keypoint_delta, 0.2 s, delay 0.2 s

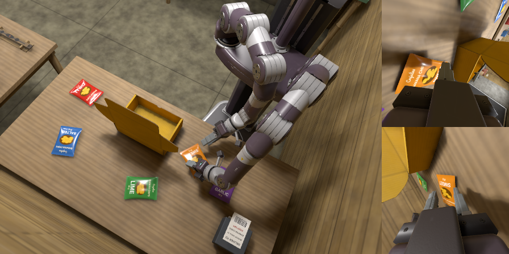R 159 1043 380, -69 65 -32, 57 76 31, 40. L 81 1055 280, -58 68 45, -55 -74 40, 0. Base. Camera 1114, 8 91 40, 100 -8 0

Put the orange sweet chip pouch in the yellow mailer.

R525518472503491485498494485 L492511493506497511504498510 B500500500
